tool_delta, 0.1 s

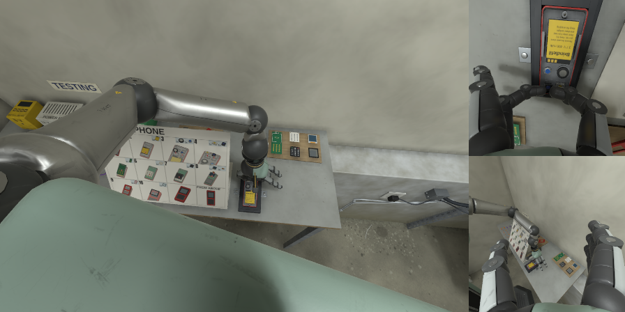R 386 200 167, -71 15 68, 69 -2 72, 126, tips 0 -75 145, 23 74 147, 0 74 147, -23 74 147. L 73 727 317, 7 100 -1, -99 7 9, 4, tips 0 13 129, 23 -93 137, 0 -9 130, -23 -93 137. Base. Head 19 60. Camera 753, 0 87 50, 100 0 0

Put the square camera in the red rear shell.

R500500500500500500500 L500500503500500500496t500499499i500497497m500501499r500500500 B500500500
